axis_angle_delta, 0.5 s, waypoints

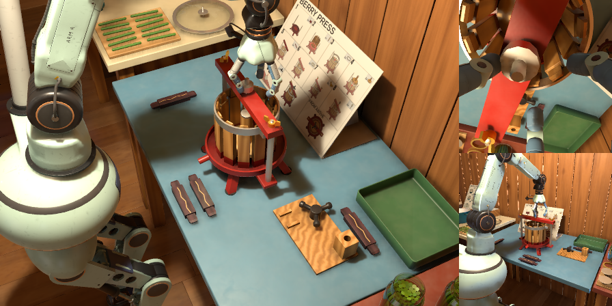R 431 -95 282, 1 0 -100, 99 -14 0, 65, tips 0 -41 147, 35 20 147, -35 20 146. Base. Camera -53 -997 1136, 28 62 -73, 91 -42 -1

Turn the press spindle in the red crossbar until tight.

position: 2.7 4.8 -0.1; rotation: 0.00 0.00 1.00 34.4; gripper: 6.6; thumb: 0.0 -0.1 0.0; index: 0.0 0.0 0.0; middle: 0.0 0.0 0.0
base: 0.0 0.1 0.1
